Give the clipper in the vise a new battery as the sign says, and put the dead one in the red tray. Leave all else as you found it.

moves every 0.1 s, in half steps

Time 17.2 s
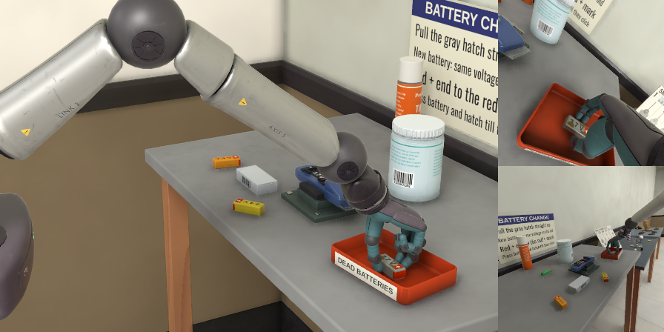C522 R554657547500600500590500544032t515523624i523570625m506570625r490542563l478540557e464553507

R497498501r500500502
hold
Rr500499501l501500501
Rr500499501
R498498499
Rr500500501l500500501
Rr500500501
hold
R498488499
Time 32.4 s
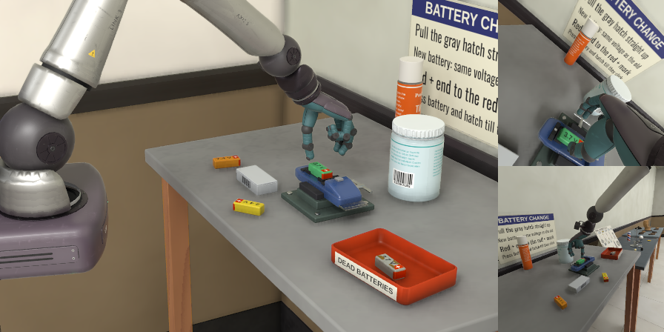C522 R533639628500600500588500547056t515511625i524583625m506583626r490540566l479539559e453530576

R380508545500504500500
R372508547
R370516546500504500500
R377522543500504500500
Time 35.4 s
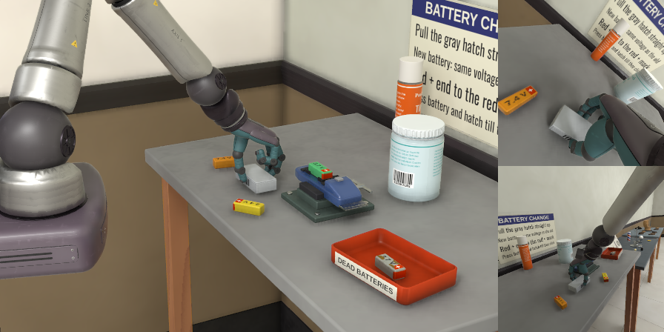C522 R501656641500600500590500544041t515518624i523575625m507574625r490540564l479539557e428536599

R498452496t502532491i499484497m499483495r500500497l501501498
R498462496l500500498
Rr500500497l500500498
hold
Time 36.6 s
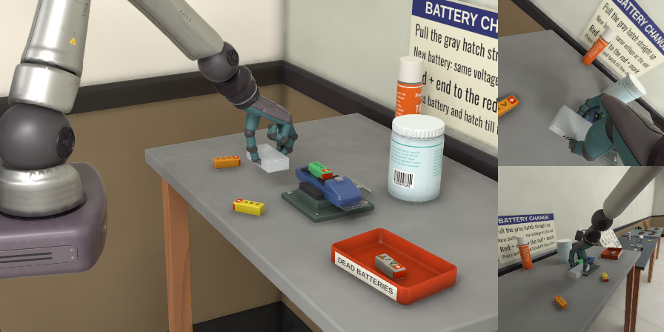C522 R509643637500600500590500544041t515518624i524574625m506574625r490542556l478541551e432529589

R613436434500498500500
R617444432
R614456433
R587490447
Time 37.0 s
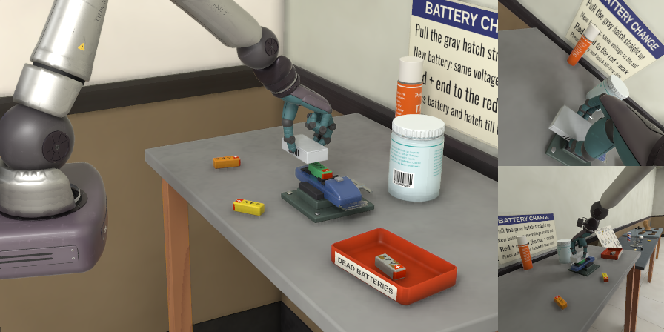C522 R527635627500600500589500545041t515518624i524574625m506574625r490542556l478541551e445527576

R556524464
R526546480
R510548492
R500534496
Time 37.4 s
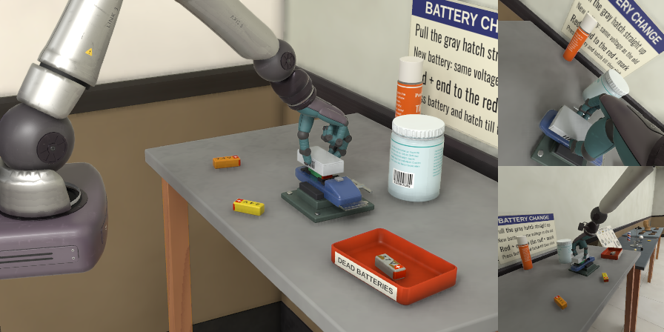C522 R532641624500600500589500545041t515518624i524574625m506574625r490542556l478541551e452529574

hold
hold
R499500497
hold
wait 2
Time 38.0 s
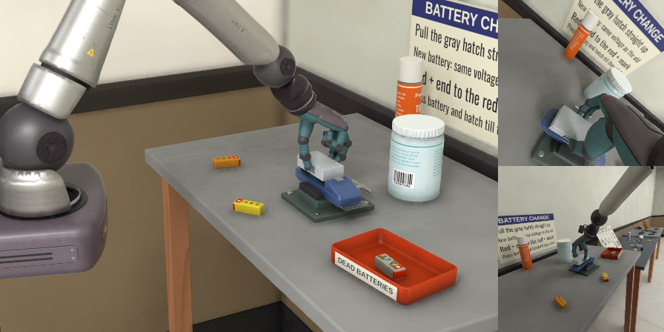C522 R532643623500600500589500545041t515518624i524574625m506574625r490542556l478541551e454530576

R500500500
R500504500
R500510500
R498512499
R498512496t502525494i499488497m500488496
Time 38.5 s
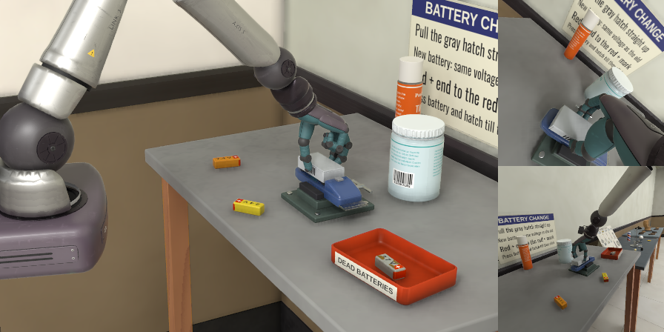C522 R532644624500600500589500545041t515518624i524574625m506574625r490542556l478541551e454531576

R498510496t501508499i500496499m500496499
Rt500499500i500501500m500501500
Rt500497500i500503500m500503500
Rt500495500i500505500m500505500
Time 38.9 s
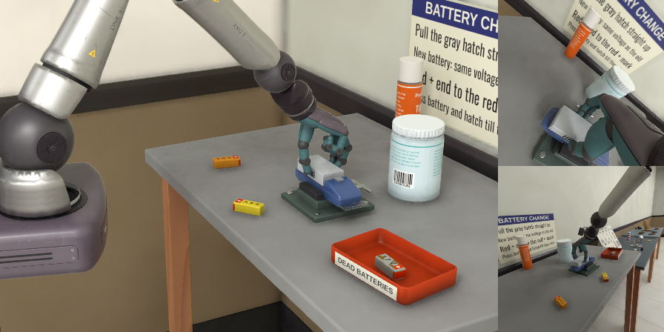C522 R532645624500600500589500545045t515515624i524576625m506576625r490542556l478541551e455532577

Rt500493500i500509500m500509500r500500503l500500503
Rt500495500i500506500m500506500r500499504l500499503
Rt500498500i500503500m500503500r500500505l501498506
Rt500501500r500499504
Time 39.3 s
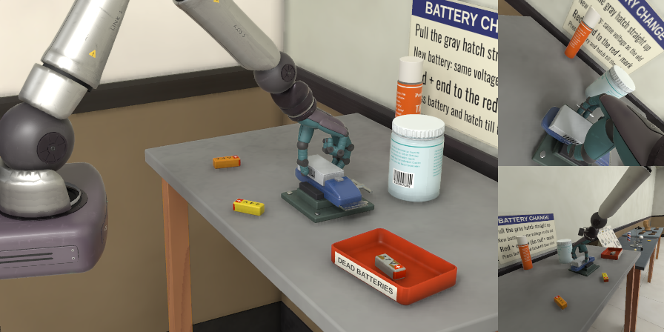C522 R532646624500600500589500545058t515510624i524583625m506583625r490542560l478540554e455532577

Rr500500504l500500503
R498492499l500500502
R498468499l500500502
R500446500r500500502
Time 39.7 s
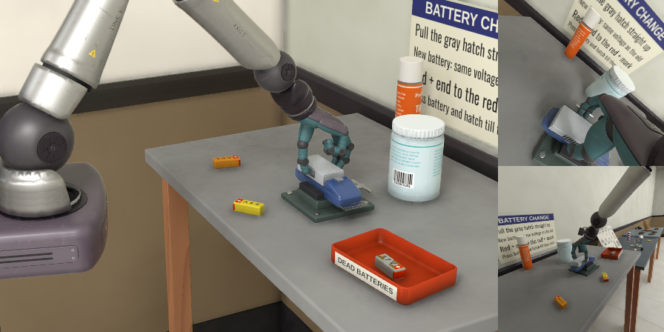C522 R532645624500600500589500545057t515511624i524583625m506583625r490542564l478540558e454531576

R511446504
R524464510r500499501
R536490517r500499501
R544506519
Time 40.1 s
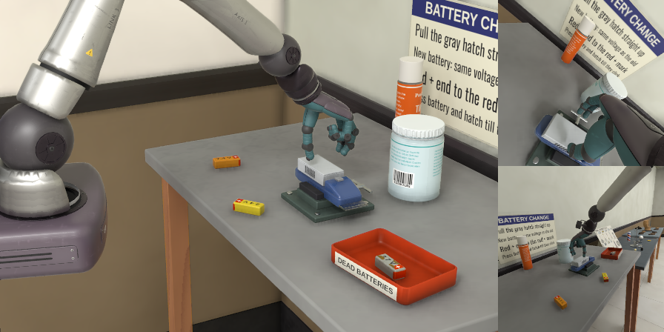C522 R535638625500600500589500545057t515511624i524583625m506583625r490541565l478539559e454530575

R533510515
R519506507
hold
hold
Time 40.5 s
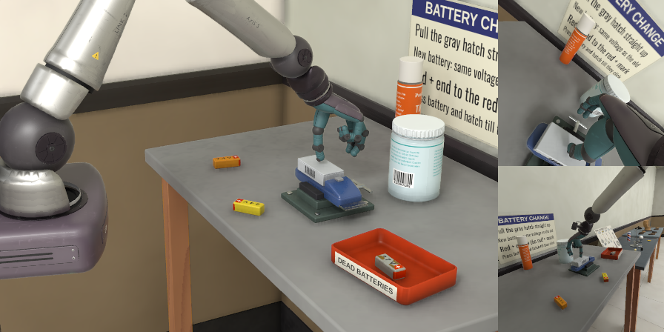C522 R540640627500600500589500545057t515511624i524583625m506583625r490540566l478539559e457533576

hold
R498508499
R499518502
R497526501
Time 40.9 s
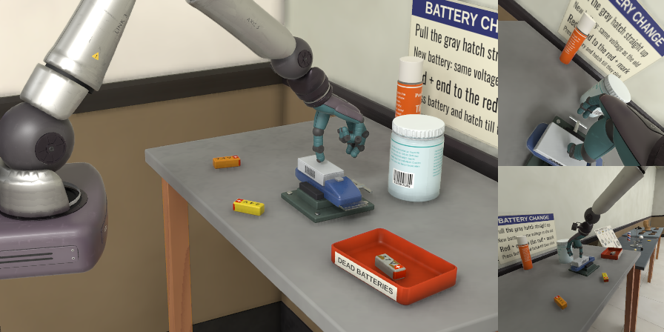C522 R540641628500600500589500545057t515511624i524583625m506583625r490540566l478539559e458533577

R498528499
R498526496
R498530496
Rt501502500
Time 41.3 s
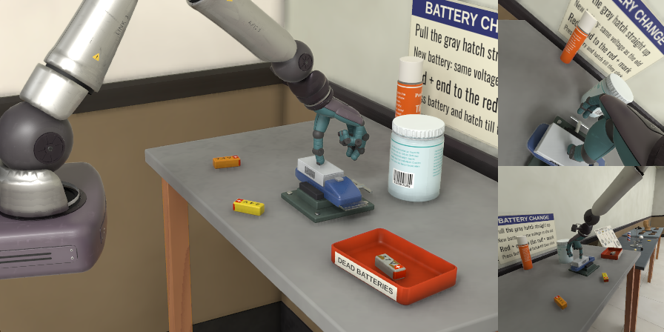C522 R540642628499600500589500545059t514509624i524583625m506583625r490540566l478539559e459534577

R496526495t501503500
R496508495t501504501
R496488495
R496472495t501504501
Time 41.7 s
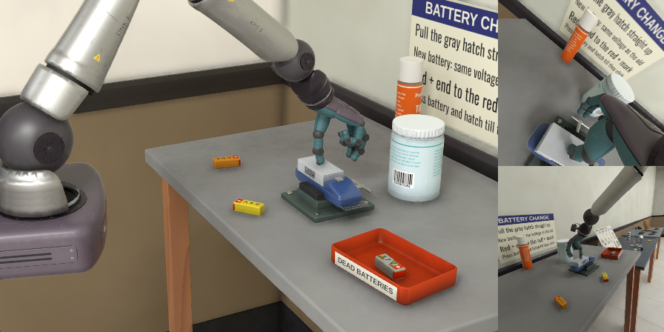C522 R540642628498600499589502545058t514510624i524583625m506583625r490540566l478539559e459534577

R494456494
R486428492t500501500
R474406485t500497500i500501500m500502500
R456398476
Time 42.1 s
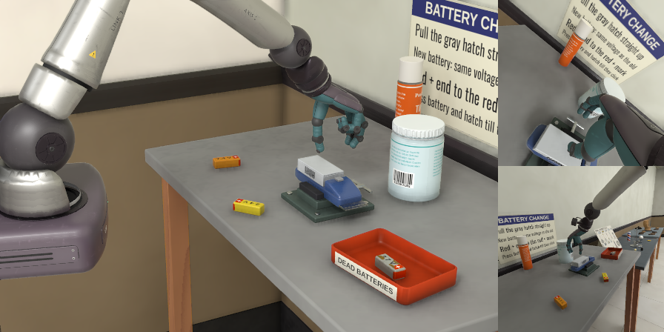C522 R539633627500600500589500545055t515513625i524583625m506583625r490540566l478539559e454530574

R442402468
R444422469i500501500
R453444474
R471468483
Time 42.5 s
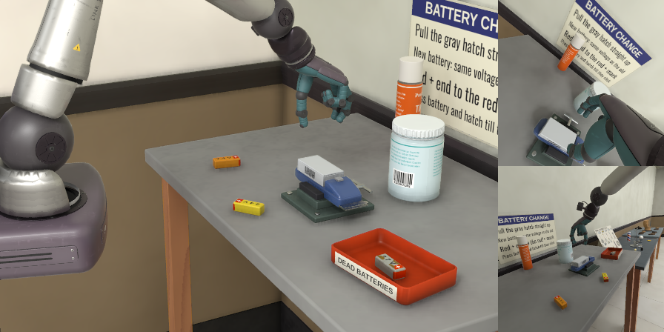C522 R531620623500600500589500545059t515510625i524584625m506584625r490540566l478539559e444523567

hold
hold
hold
hold
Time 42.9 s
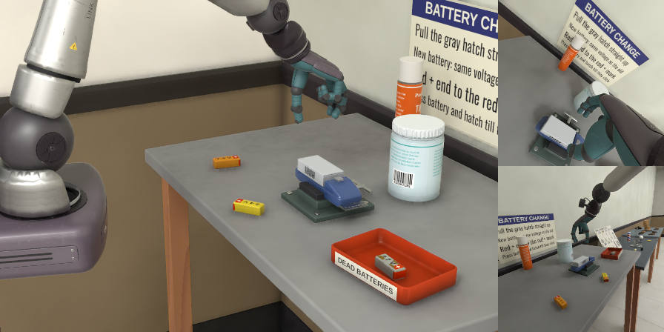C522 R529618622500600500589500545059t515510625i524584625m506585625r490540566l478539559e442522565

hold
hold
hold
hold
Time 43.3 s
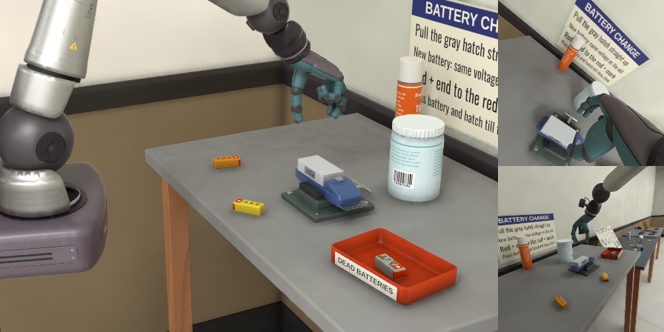C522 R529618622500600500589500545059t515510625i524584625m506585625r490540566l478539559e442522565

hold
hold
hold
hold
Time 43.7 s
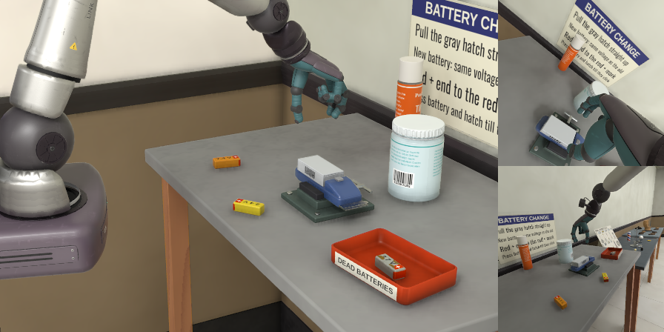C522 R529618622500600500589500545059t515510625i524584625m506585625r490540566l478539559e442522565

done
